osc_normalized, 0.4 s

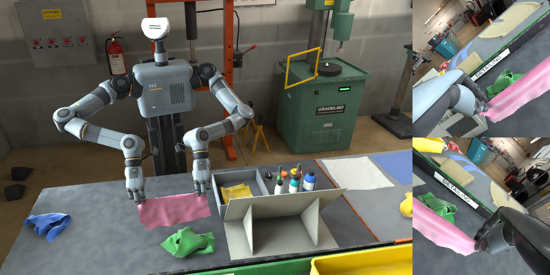R 586 -217 996, 1 0 -100, 98 -18 1, 0, tips 15 36 125, 24 50 125, 6 50 125, -14 43 57. L 623 9 997, 1 0 -100, -98 18 -1, 0, tips 16 -38 125, 24 -50 125, 6 -48 124, -14 -43 56. Base. Camera 1518 -219 1782, -83 24 -50, 30 95 -4

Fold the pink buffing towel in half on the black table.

[-0.012, 0.002, -0.046, -0.008, -0.018, 0.000, 1.00, 0.000, 0.000, 0.000, 0.000, 0.000, 0.000, 0.000, 0.000, 0.000, 0.000, 0.000, 0.000, -0.006, 0.002, -0.045, -0.008, -0.018, 0.000, 1.00, 0.000, 0.000, 0.000, 0.000, 0.000, 0.000, 0.000, 0.000, 0.000, 0.000, 0.000, 0.000, 0.000, 0.000, 0.000]
